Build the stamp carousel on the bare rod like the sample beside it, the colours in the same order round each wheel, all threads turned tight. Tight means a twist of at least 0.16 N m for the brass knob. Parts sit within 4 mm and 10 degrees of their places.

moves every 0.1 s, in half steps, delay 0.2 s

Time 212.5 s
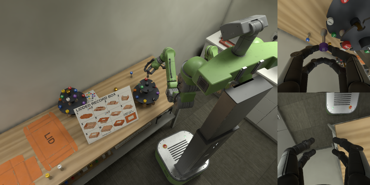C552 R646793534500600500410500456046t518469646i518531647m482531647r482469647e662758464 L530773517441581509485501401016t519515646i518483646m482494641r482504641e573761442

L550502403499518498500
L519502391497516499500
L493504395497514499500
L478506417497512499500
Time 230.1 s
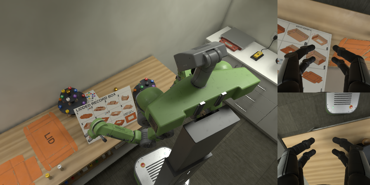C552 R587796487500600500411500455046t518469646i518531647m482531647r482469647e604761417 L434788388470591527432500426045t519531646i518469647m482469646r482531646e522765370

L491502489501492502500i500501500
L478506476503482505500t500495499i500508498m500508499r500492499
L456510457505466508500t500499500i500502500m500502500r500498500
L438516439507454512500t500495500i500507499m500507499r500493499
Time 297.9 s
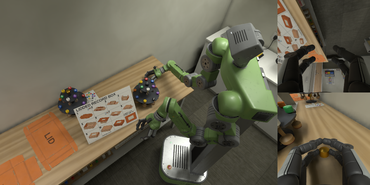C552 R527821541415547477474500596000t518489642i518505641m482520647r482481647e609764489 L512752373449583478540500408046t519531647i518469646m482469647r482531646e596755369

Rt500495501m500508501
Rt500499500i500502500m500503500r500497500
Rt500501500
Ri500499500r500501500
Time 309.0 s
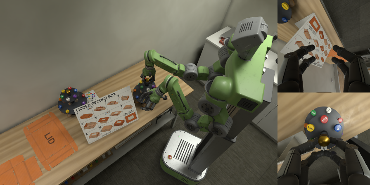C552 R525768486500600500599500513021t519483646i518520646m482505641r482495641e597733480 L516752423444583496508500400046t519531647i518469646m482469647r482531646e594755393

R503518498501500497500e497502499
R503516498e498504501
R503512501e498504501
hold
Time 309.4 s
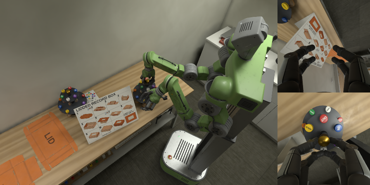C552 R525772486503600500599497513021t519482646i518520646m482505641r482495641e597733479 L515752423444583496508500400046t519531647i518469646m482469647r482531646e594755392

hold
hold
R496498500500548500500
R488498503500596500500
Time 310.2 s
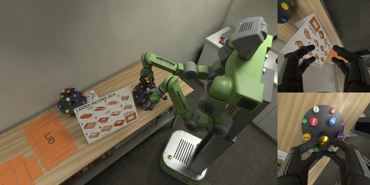C552 R522772487502600499580498440021t519482646i518519646m482505641r482495641e595729480 L515752423444583496508500400046t519531647i518469646m482469647r482531646e594755392

R497498518500620500500
R501498521501620502500
R507498519501620502500
R512498519500618500500e507494507
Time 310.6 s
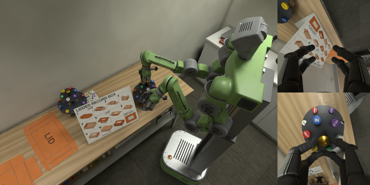C552 R520773490501600498517498401021t519482646i518520646m482505641r482495641e595724481 L515752422444583496508500400046t519531647i518469646m482469647r482531646e594755392

R515498517500618500500e507504507
R518498514502618499500e509506504
R521498511502620499500e511504503
R523498507499620498500e513506501
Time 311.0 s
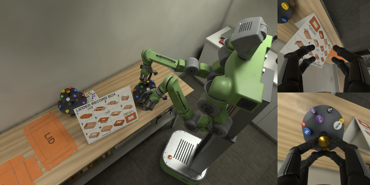C552 R522773494499600499428498431021t518482646i518520646m482505641r482495641e598723483 L515752423444583496508500400046t519531647i518469646m482469647r482531646e594755392

R525498503499620498500e514508500
R525498498500618500500e515508498
R522498493500618500500e512510497
R521498489499618498500e510510496
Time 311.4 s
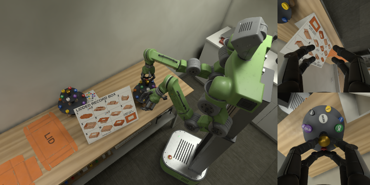C552 R526773495499600500401499511021t519483646i518520646m482505641r482495641e602725483 L515752423444583496508500400046t519531647i518469646m482469647r482531646e594755393

R519498486499618498500e508508495
R515498483499618498500e508506495
R512498481500620500500e507502493
R509498480500620500500e503504493 Le498498501
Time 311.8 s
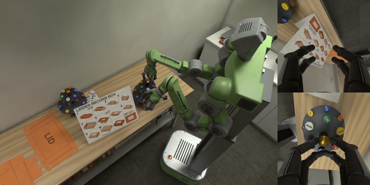C552 R529773493499600500444499583021t519483646i518520646m482505641r482495641e604726481 L515752423444583496508500400046t519531647i518469646m482469647r482531646e593755393

R503498479498620501500e499498494
R500498481498612501500e497494495
R500498488498570501500e496494498
R501498494500526500500e497498499
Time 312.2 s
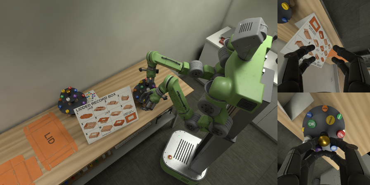C552 R530773490500600501516499599021t519483646i518520646m482505641r482495641e605727480 L516752423444583496508500400046t519531647i518469646m482469647r482531646e594755393

R503498498500504500500
Ri501456471
Rt499523489i501464481m500480488r500520488
Rt500508498i500487496m500493497r500507497
Rt500499500i500500501m500500501r500500501
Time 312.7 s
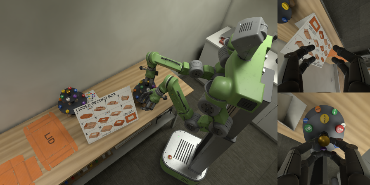C552 R529773489500600500536500593023t519482647i518521647m482506642r482494642e605726480 L515752423444583496508500400046t519531647i518469646m482469647r482531646e594755393

Rt500499500i500501500m500501500r500499500
Rt500499499i500501499m500501499r500499499
Rt500498499i500501499m500501499r500499499
R501498502500492500500t500495500i500504500m500508501r500492501
R503498508500452500500t500492500i500508499m500515503r500485503
R505498516500408500500t500494500i500507500m500516504r500484504
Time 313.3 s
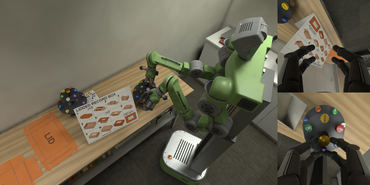C552 R529773489500600500536500593029t519479646i518523647m482508642r482492641e605726480 L516752423444583496508500400046t519531647i518469646m482469647r482531646e594755393

R504498518498384501500i500502500m500512503r500488503
R500498519500380500500m500507502r500493502
R495498518500380500500m500504501r500496501
R491498515500378500500i500499500
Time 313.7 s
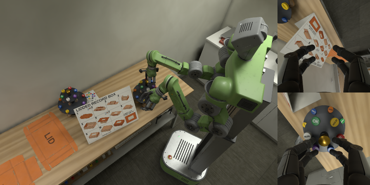C552 R530772492500600500471500596042t519472646i518529647m482525646r482476646e604728481 L516752423444583496508500400046t519531647i518469646m482469647r482531646e594755393

R487498513500378500500e481502507
R485498510500380500500m500501500r500499500e480494506
R483500503500380500500e481494503
R484500501500378500500e481498503
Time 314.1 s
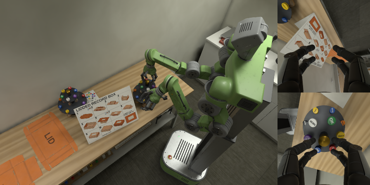C552 R527772495500600500408500538041t519472646i518528647m482527646r482473646e601731483 L515752423444583496508500400046t519531647i518469646m482469647r482531646e594755392

R485498495500378500500e481504500 Le498498501
R485498491500380500500e483504499 Le500496500
R487498487498380501500e486498497
R490498485498378501500
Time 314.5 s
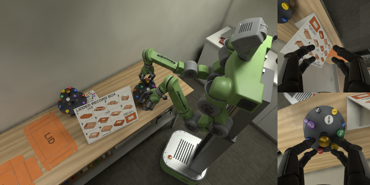C552 R523773494501600500417501444040t519472646i518528647m482528646r482472646e596730483 L515752423444583496508500400046t519531647i518469646m482469647r482531646e594755392

R495498484501380502500e493502493
R498498482501380502500e497498492
R503498482500380500500e500496493
R505500482500378500500e503500493
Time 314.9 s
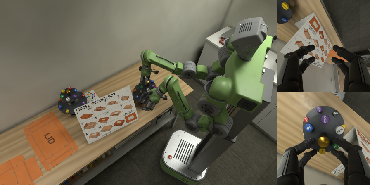C552 R521772491500600500490500400040t519472646i518528647m482528646r482472646e595730482 L515752423444583496508500400046t519531647i518469646m482469647r482531646e594754392

R509500485500378500500e507504493
R514500484500380500500e510504494
R516498488500380500500e513504494
R518496491498380501500e514504496
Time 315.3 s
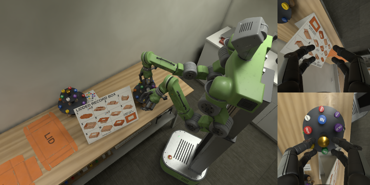C552 R522773488500600501571500429040t519472646i518528647m482528646r482472646e596731480 L515752423444583496508500400046t519531647i518469646m482469647r482531646e594754392

R520498494500378500500e515504498
R521500499500378500500e516500499 Le493504504
R521500503500378500500
R519498507500388500500
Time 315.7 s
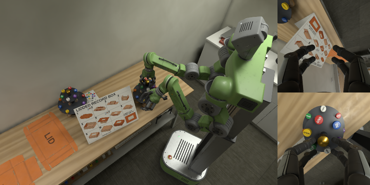C552 R525772486500600501600500499040t519472646i518528647m482528646r482472646e599731479 L516752423444583496508500400046t519531647i518469646m482469647r482531646e594754392

R512498504500428500500
hold
hold
hold
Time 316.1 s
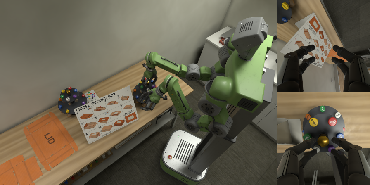C552 R528772487500600500580500560040t519472646i518528647m482528646r482472646e601734480 L516752423444583496508500400046t519531647i518469646m482469647r482531646e594755393

R502500499t500505500i500495500m500495500r500505500
Rt500510500i500489500m500489500r500511500
Rt500511500i500488500m500488500r500511500
R502498499500508500500t500511500i500488500m500488500r500511500
R496498498500548500500t500505498i500492497m500494497r500506497
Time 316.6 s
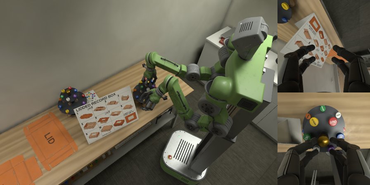C552 R528773487500600500580500560025t519480647i518520647m482519647r482481646e601734480 L515752423444583496508500400046t519531647i518469646m482469647r482531646e594755393

R490498495500592500500t500516492i500476488m500480490r500520490
R486500497500616500500t500527485i500462477m500469480r500531480
R483498499500622500500t500530484i500460475m500472481r500529481
R485496502500622500500t500532483i500458474m500473482r500527483
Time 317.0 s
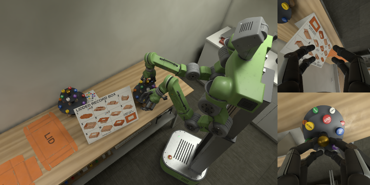C552 R526773486500600500598500519022t519481646i518518646m482506641r482494641e600731479 L515752423444583496508500400046t519531647i518469646m482469647r482531646e594755393

R486496509501622502500t500531484m500474484
R489496512501622502500
R491496513501620502500m500473483e490484506
R495496515500620500500e490494506
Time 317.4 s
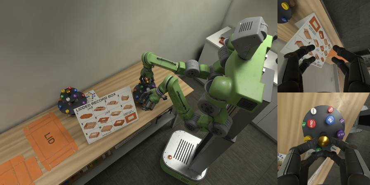C552 R522773488500600500569500428021t518481646i518518646m482505641r482495641e598724480 L515752423444583496508500400046t519531647i518469646m482469647r482531646e594755392

R499496517500620500500e491500508
R503496517500622500500e495500508
R506496517500622500500e500498507
R511496517500622500500e503500508
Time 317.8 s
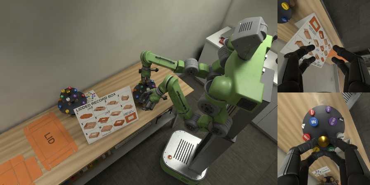C552 R520773491500600500489500401021t518481646i518518646m482505641r482495641e596723481 L515752423444583496508500400046t519531647i518469646m482469647r482531646e594755393

R514496515500620500500e506502506
R516496511500620500500e509500504
R519496507500622500500e511500503
R521496503500622500500e513506501
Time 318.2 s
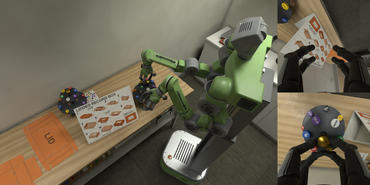C552 R522773494500600500423500436021t518482646i518518646m482505641r482495641e597723483 L515752423444583496508500400046t519531647i518469646m482469647r482531646e594755392

R522496501500622500500e513506499
R521496496500620500500e513504499
R519496493500620500500e512506497
R519496488500620500500e510506496
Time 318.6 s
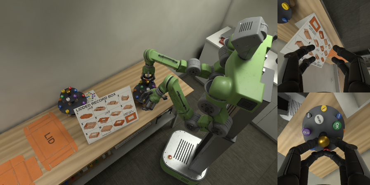C552 R526773495500600500402500520021t518482646i518518646m482505641r482495641e601724483 L515752423444583496508500400046t519531647i518469646m482469647r482531646e594755393

R515496486500622500500e508504495
R511496484500622500500e504504495
R510496482500622500500e501504494
R504496481500622500500e501496494
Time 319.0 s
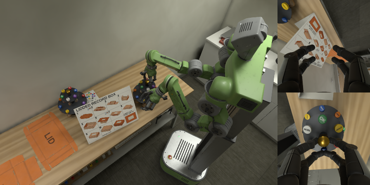C552 R529773493500600501452499588021t518482646i518518646m482505641r482495641e604726481 L516752423444583496508500400046t519531647i518469646m482469647r482531646e594755393

R501498483498614501500e500494496
R501496490498572501500e499498498
R502496496500528500500e497500499
hold
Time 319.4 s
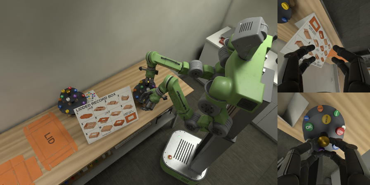C552 R529773489500600500532500595021t518482646i518518646m482505641r482495641e604726480 L515752423444583496508500400046t519531647i518469646m482469647r482531646e594755393

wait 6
R503494501t500516493i500476490m500485492r500514492
Rt500501500i500499500m500499500r500501500
Rt500499500i500501500m500501500r500499500
Rt500499500i500501500m500501500r500499500
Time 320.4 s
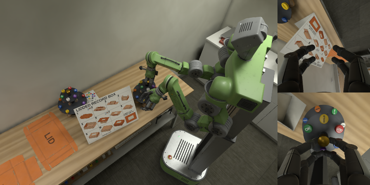C552 R529773489501600500537500593022t519481646i518519647m482505642r482495641e604726480 L515752423444583496508500400046t519531647i518469646m482469647r482531646e594755393

Rt500499499i500501499m500501499r500499499
R504498502500492500500t500499499i500502499m500502499r500498499
R504498507500450500500t500492500i500508500m500514503r500486503
R504498514498406501500t500491500m500517504r500484504
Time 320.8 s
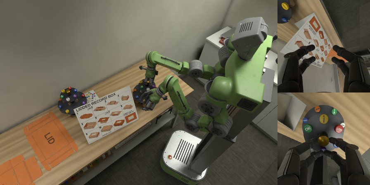C552 R529772489501600500537500593028t518478646i518521647m482507642r482492641e604726480 L516752423444583496508500400046t519531647i518469646m482469647r482531646e594755393

R502500518498384501500t500494500i500505500m500515504r500485504
R499500517500380500500t500500501i500501500m500509502r500491502
R495498515500380500500t500502500m500505501
R492498514500380500500t500502500r500497501e485508507
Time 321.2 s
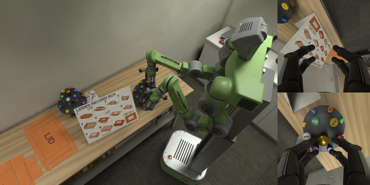C552 R529772493500600500461500592042t518470646i518528647m482525646r482475646e603729481 L516752423444583496508500400046t519531647i518469646m482469647r482531646e594755393

R488500510500380500500e485500507
R485500507500378500500m500501500e484498505
R485498502500378500500
R484498501500380500500e482502502
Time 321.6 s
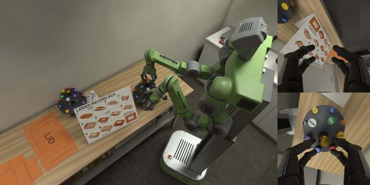C552 R526772495500600500404500528040t518472646i518528647m482527646r482473647e600730483 L515752423444583496508500400046t519531647i518469646m482469647r482531646e593755393

R485498495498380501500e484504501 Le498498501
R486498492498378501500
R488500489501378502500e486500497
R491500486501380502500e491494494
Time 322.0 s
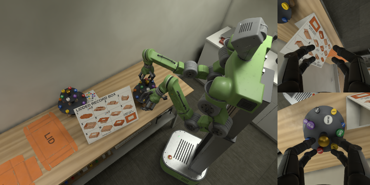C552 R523772494500600500417500444040t518472646i518528647m482528646r482472647e596731483 L515752423444583496508500400046t519531647i518469646m482469647r482531646e594755393

R495498484500380500500e492498495
R498498482500378500500e494502494
R503498482500380500500e499500494
R505500482500380500500e503498493
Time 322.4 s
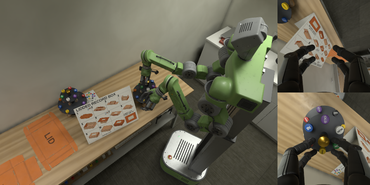C552 R521772492500600500479500402040t518472646i518528647m482528646r482472647e595730482 L516752423444583496508500400046t519531647i518469646m482469647r482531646e594755392

R508500483498378501500e506500494
R514500484498378501500e508502495
R516498488500380500500e511504495
R518498491500380500500e514502496
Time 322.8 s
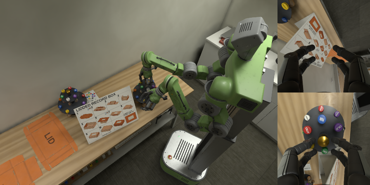C552 R522773488500600499563500422040t518472646i518528647m482528646r482472647e596730481 L515752423444583496508500400046t519531647i518469646m482469647r482531646e594755392

R520498494500380500500e515502498
R521500499500378500500e518502498
R521500503500378500500e514510500
R519498507500388500500
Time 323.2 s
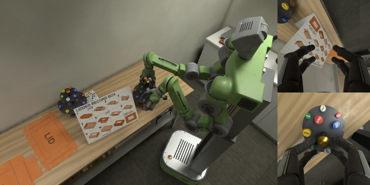C552 R525772486500600500600500498040t518472646i518528647m482528646r482472647e599731480 L515752423444583496508500400046t519531647i518469646m482469647r482531646e594755392

R512500504500428500500
R506498501
R503498501500496500500
hold
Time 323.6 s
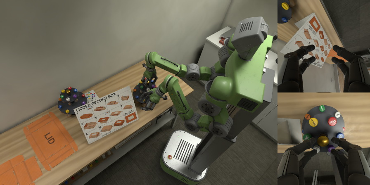C552 R528773487500600500580500559040t518472646i518528647m482528646r482472647e601734480 L516752423444583496508500400046t519531647i518469646m482469647r482531646e594755392

R502500499t500502500i500497500m500498500r500503500
Rt500508500i500492500m500492500r500508500
Rt500512500i500488500m500489500r500512500
Rt500512500i500488500m500488500r500512500
R502498499500508500500t500502499i500497499m500497499r500503499
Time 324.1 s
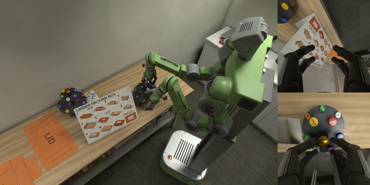C552 R528773487500600500580500559027t518479647i518521647m482521646r482479647e601734480 L516752423444583496508500400046t519531647i518469646m482469647r482531646e594755392

R496498498500548500500t500513494i500480491m500484493r500516492
R490500495500594500500t500524487i500465480m500471483r500529482
R486498497500616500500t500530484i500459475m500467479r500533478
R486496500500620500500i500461476m500476484r500524484
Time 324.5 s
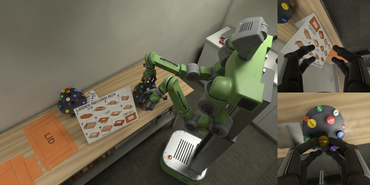C552 R526773486501600500596499529022t518481646i518519646m482506641r482495641e600731479 L515752423444583496508500400046t519531647i518469646m482469647r482531646e594755392

R486496504501620502500t500531484i500458475m500474484r500526484
R486496509501622502500
R490496511501622502500
R491496513500620500500e489484505
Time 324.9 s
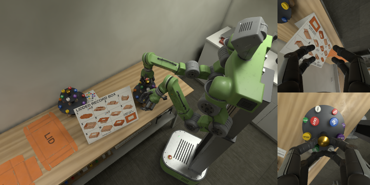C552 R523773487500600500589500454021t518481646i518518646m482506641r482496640e599727480 L515752423444583496508500400046t519531647i518469646m482469647r482531646e594755392

R495496515500620500500e490492506
R499496517500622500500e493498507
R503496519500622500500e495500508
R506496517500622500500e498500508
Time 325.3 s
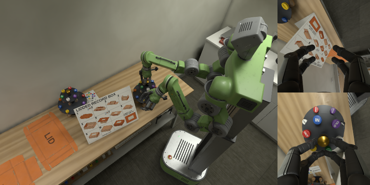C552 R521773490500600500511500401021t518481646i518518646m482506641r482496641e597723481 L515752423444583496508500400046t519531647i518469646m482469647r482531646e594755392

R511496517502620499500e501500506
R514496515500620500500e506500506
R516496511500622500500e509500504
R520496509500622500500e511502503
